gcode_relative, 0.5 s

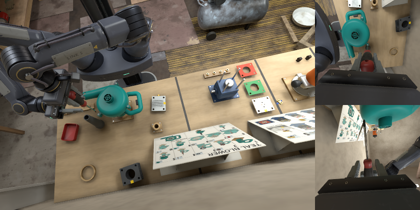R 426 -80 329, 17 98 -7, -98 17 -1, 45. L 427 -68 375, 0 0 -100, 97 -22 0, 33. Base. Camera 714 242 888, -36 -3 -93, 19 98 -10

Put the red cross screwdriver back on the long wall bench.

T1 G91 G1 X0.8 Y1.1 Z-0.5 A0.4 B-0.1 C0.0 S5.2
T2 G91 G1 X0.0 Y0.0 Z0.0 A0.0 B0.0 C0.0 S23.2
